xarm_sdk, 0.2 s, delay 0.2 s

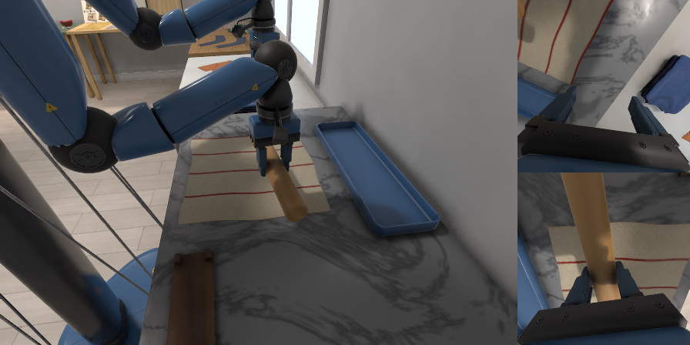R 436 -230 84, 0 0 -100, -97 24 0, 43. L 598 101 170, 0 0 -100, 3 100 0, 94. Base. Camera 188 -635 446, 36 70 -62, 88 -48 -3
right.set_servo_cartesian([435.6, -230.3, 83.9, 179.8, 0.0, -104.0])
right.set_gripper_position(386)
left.set_servo_cartesian([598.4, 101.0, 170.3, 180.0, 0.0, 178.3])
left.set_gripper_position(850)
base.move(0.0, 0.0, 0.0)

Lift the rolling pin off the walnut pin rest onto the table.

right.set_servo_cartesian([416.4, -191.8, 80.7, 179.8, -0.1, -106.6])
right.set_gripper_position(298)
left.set_servo_cartesian([533.3, 86.0, 149.1, 180.0, 0.0, 148.7])
left.set_gripper_position(516)
base.move(-0.1, 0.0, 0.0)
